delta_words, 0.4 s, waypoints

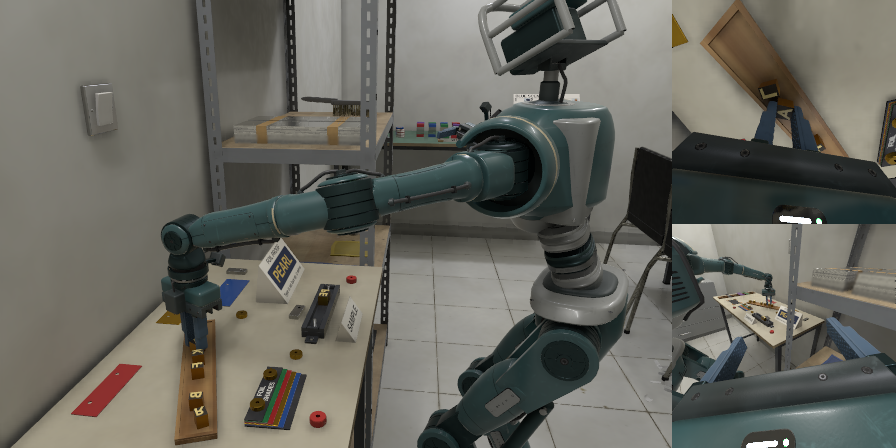R 349 248 1508, -77 7 -63, -63 -26 74, 110. L -263 502 843, 0 100 1, 80 0 -60, 21. Base. Camera 534, 0 31 95, 100 1 0

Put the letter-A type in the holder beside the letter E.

L right 1 up 19 away 1 close 11
